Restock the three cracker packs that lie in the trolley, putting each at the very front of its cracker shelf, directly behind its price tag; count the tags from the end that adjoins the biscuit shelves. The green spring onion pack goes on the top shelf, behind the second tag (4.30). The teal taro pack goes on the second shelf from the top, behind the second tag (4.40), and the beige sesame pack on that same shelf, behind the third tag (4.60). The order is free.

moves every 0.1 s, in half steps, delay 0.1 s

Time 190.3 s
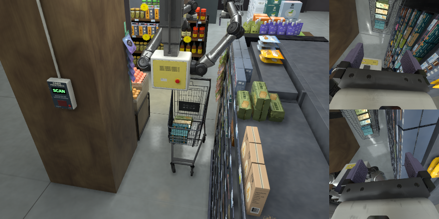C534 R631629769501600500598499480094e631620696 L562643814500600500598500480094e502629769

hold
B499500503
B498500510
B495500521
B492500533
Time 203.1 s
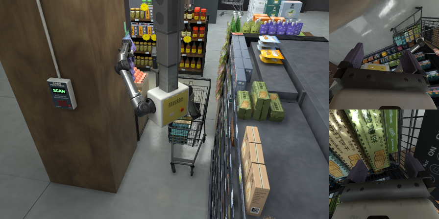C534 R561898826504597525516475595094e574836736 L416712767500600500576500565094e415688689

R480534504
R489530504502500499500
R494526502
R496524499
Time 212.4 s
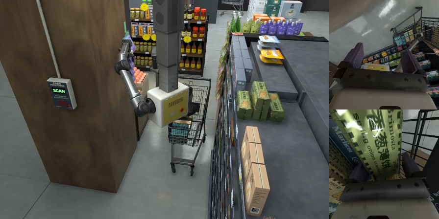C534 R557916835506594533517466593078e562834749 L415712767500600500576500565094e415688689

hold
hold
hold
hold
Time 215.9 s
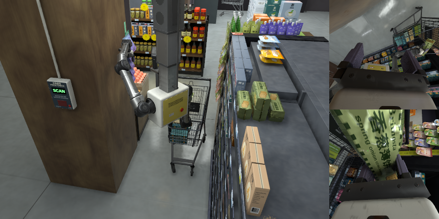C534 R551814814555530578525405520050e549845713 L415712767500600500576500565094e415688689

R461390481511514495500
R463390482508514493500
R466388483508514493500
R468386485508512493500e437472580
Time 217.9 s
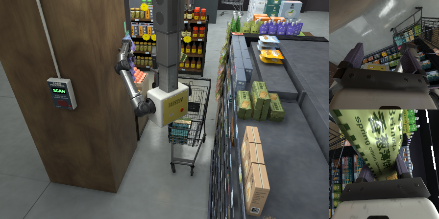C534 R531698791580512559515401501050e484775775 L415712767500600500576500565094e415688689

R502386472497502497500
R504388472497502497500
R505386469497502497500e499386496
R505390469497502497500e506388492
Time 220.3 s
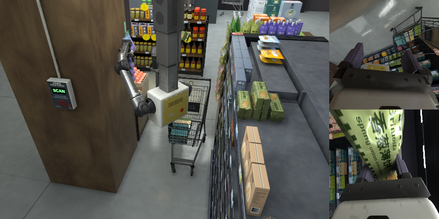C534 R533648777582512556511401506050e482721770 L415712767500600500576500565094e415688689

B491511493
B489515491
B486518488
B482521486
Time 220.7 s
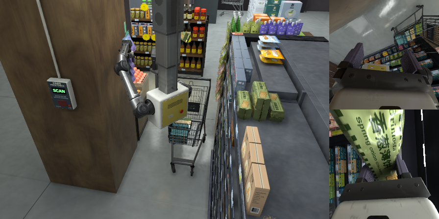C534 R534648771583512554511401506050e483721766 L416712763500600500578500563094e415688686

B479525484
B476529483
B473532481
B470534478
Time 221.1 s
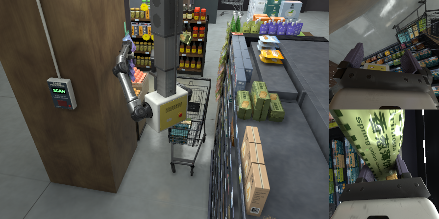C534 R536648755586512550511401505050e485721754 L419712754500600500581500559094e414688677

B467536476
B464538475
B460541473
B457543471
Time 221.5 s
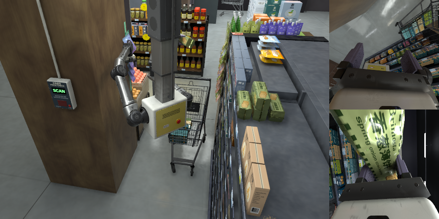C534 R540648733589512544511401505050e488721735 L422712739500600500584500554094e412688663

B453544470
B450545469
B448546468
B445546467
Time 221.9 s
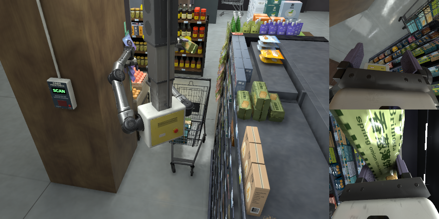C534 R544648702592512536512401504050e492721710 L428712719500600500589500546094e410688645

B442545466
B440545465
B437545464
B435544464
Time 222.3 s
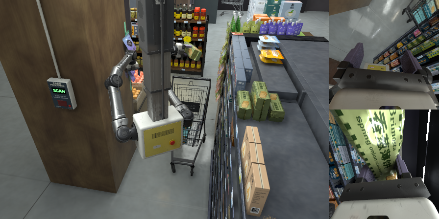C534 R548648666596512527512401502050e497721680 L434712695500600500593500537094e409688623

B433543464
B432541464
B431539464
B431537464
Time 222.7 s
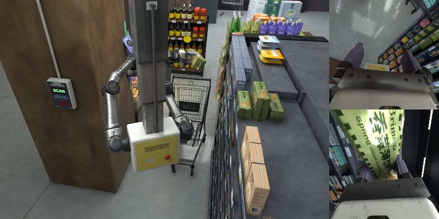C534 R552648627598512517512401501050e502721647 L441712667500600500596500527094e408688599

B431535465
B431533465
B431530465
B432527466
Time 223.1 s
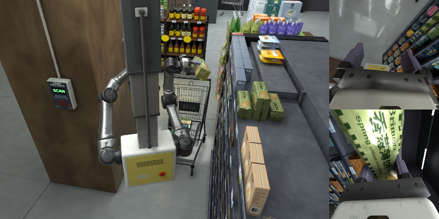C534 R554648588599512507512401500050e506721612 L448712639500600500599500517094e408688574

B435525468
B437523469
B439520470
B441517471
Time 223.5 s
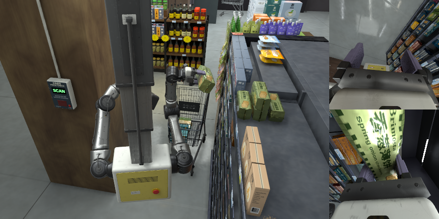C534 R556648552599512497512401499050e510721580 L455712613500600500600500508094e409688552

B444516472
B447514474
B451511476
B455510478
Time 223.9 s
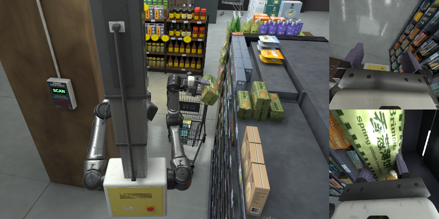C534 R557649522599512490512401498050e513721553 L461712590500600500600500500094e410688532

B459509480
B463507482
B467505484
B472504486
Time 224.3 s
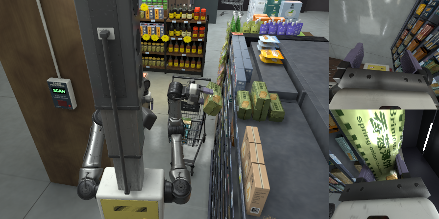C534 R557648500598512484512401497050e515721532 L465712573500600500600500494094e411688518

B476503488
B481503490
B486502493
B490501495
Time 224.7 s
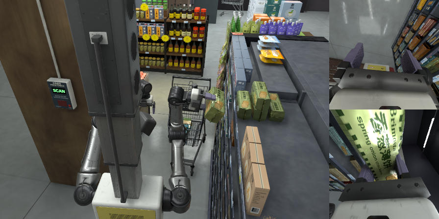C534 R558648487597512481512401497050e517721520 L468712564500600500600500491094e412688509

hold
hold
hold
hold
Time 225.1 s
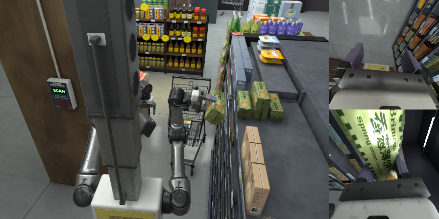C534 R558648485597512480512401497050e517721517 L469712562500600500600500491094e413688507

hold
hold
hold
hold
hold
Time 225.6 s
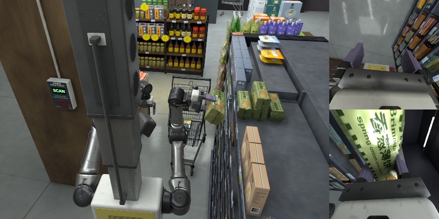C534 R558648485597512480512401497050e517721517 L469712562500600500600500491094e413688507

R521508498501500507500
R545516496502500514500
R568524495504500522500
R578528493505500530500
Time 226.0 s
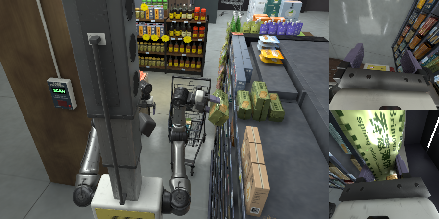C534 R564651485596519480519402496050e519721517 L469712562500600500600500491094e413688507

R578528488505500534500e515468488
R573524486507500535500e506460483
R565522487508500536500e507454479
R564522486508500536500e501450476
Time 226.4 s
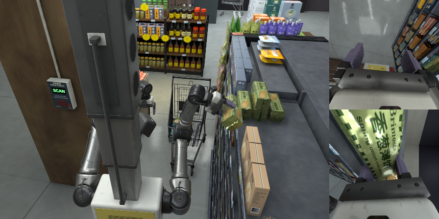C534 R579656482589543481542410491050e523715514 L469712562500600500600500491094e412688507

R561524486508500536500e493446474
R555526490508500533500e500450473
R545528492506500532500e507458474
R538530492507500530500e506462476
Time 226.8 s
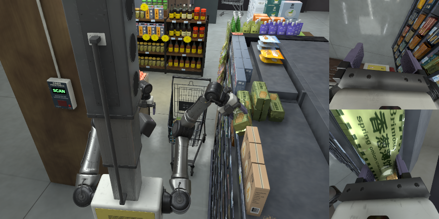C534 R592662480575565484563424487050e523705509 L469712562500600500600500491094e413688507

R529532492508500529500e500466478
R523534494506500528500e498468479
R521536495505500530500e498470479
R517536498505500530500e499470479
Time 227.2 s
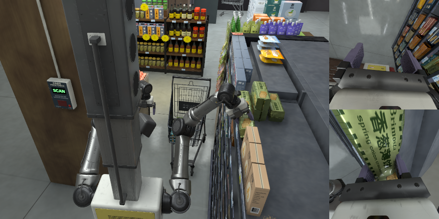C534 R598669478559580487578439484050e524698504 L469712562500600500600500491094e413688507

R515538497508500529500e500472478
R513538497506500528500e500474478
R510532498504500522500e503478481
R507520499503500515500e502484488
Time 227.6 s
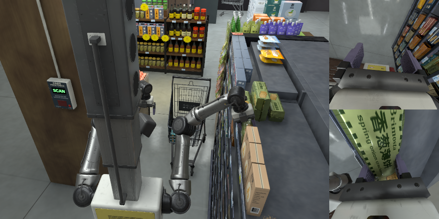C534 R601677478542590491589457481050e524692500 L469712562500600500600500491094e413688507

R503510499503500508500e502490492
hold
hold
hold
hold
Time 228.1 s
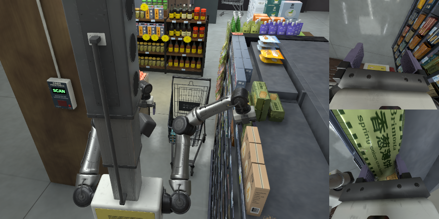C534 R601679478537593492591462481050e524690498 L469712562500600500600500491094e413688507

hold
hold
hold
R500498500500500500516
R500500500
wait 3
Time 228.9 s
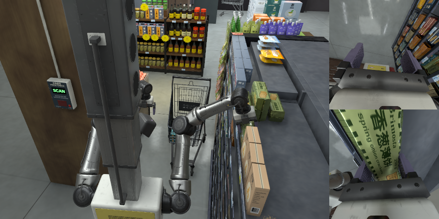C534 R601679478537593492591462481066e524690498 L469712562500600500600500491094e413688507

R502494501499500497500
R502486501498498495505
R499478502498498490500
R495472502498500486500
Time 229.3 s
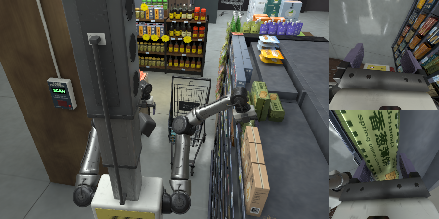C534 R601677478539592492590460482071e524689498 L469712562500600500600500491094e413688507

R487462503496500478500
R479452505493500470500
R472454506494500468500
R470470507495500475500
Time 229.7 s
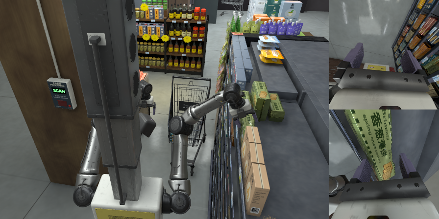C534 R598669479555583489581444483071e520690499 L469712562500600500600500491094e413688507

R460478508496500478500
R449476512495500475500
R437470513493500470500
R435468513492502467500e450540524
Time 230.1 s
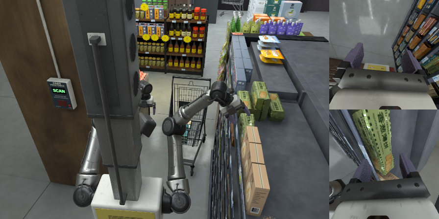C534 R589664480569571487570430486071e511694502 L469712562500600500600500491094e413688507

R433468513492502467500e467550530
R432466514494500468500e487554534
R435468513493500470500e501552532
R441470514492500471500e510548528
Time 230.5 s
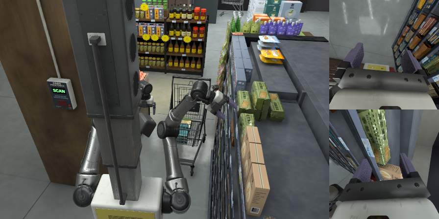C534 R575657483584552483551415489071e503704508 L469712562500600500600500491094e413688507

R452476511494500477500e512536520
R464482508498500483500e509524514
R480490503498500490500e505514507
hold
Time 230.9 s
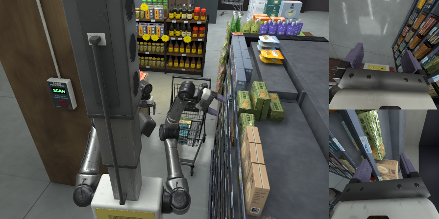C534 R566652485591538482537408492071e504711512 L469712562500600500600500491094e413688507

R498500499
hold
hold
B502500500
B505500501
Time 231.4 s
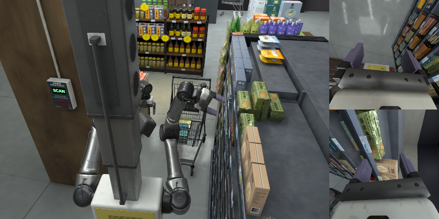C534 R565652485591538482537407492071e505712512 L469712562500600500600500491094e413688507

B509499502
B514498503
B520498504
B525497505
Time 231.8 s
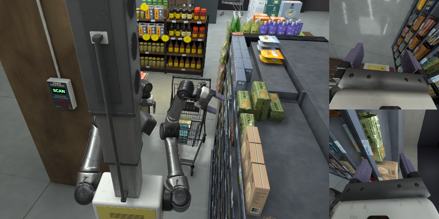C534 R566652490591538482537407493071e505712516 L469712566500600500600500491094e413688510

B530496506
R502498501 B534496506
B538495507
B543494508
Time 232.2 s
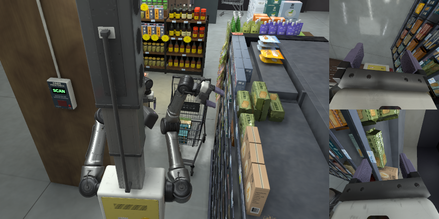C534 R567652504591538484537407493071e506712528 L469712579500600500600500493094e414688521

B547494510
B550493510
B554492511
B558491511
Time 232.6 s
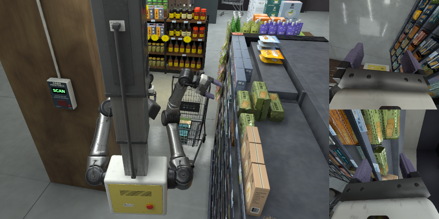C534 R569652527592538486537407494071e507712548 L469712599500600500600500496094e416688539

B561490512
B564489513
B566488513
B569486513
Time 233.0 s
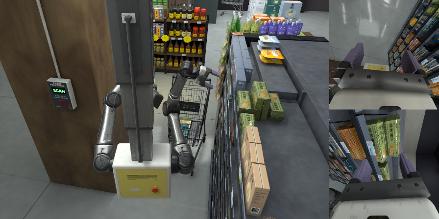C534 R572652556592538489537407496071e509712574 L469712624500600500600500499094e418688562

B571485514
B573485515
B575484515
B576482515
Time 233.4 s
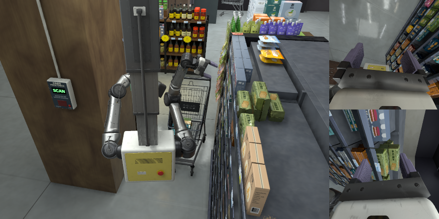C534 R575652590592538493538407497071e512712605 L470712654500600500600500503094e421688589

B576481515
B577480515
B577479515
B576479515
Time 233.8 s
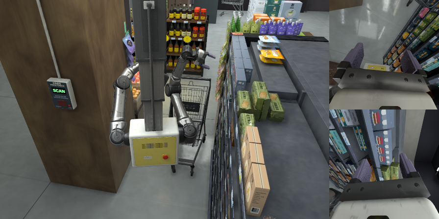C534 R579652626593538497538407499071e514712638 L471712685500600500600500507094e424688618

B575478515
B574477515
R500500500 B573477515
B572477515
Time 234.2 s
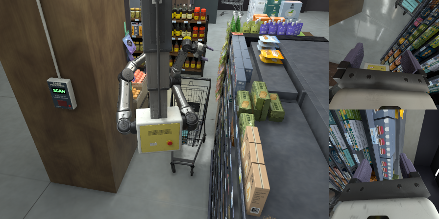C534 R582652661593538501538407500071e517712671 L471712716500600500599500512094e428688647

B570476515
B568476514
B565476513
B562476513
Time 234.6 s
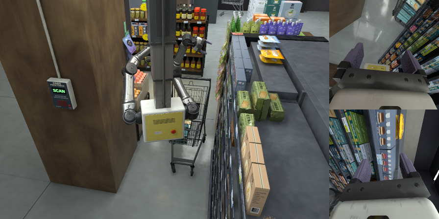C534 R584652695593538505538407502071e519712702 L472712745500600500599500516094e431688675

B560477512
B557478512
B553478511
B549479511
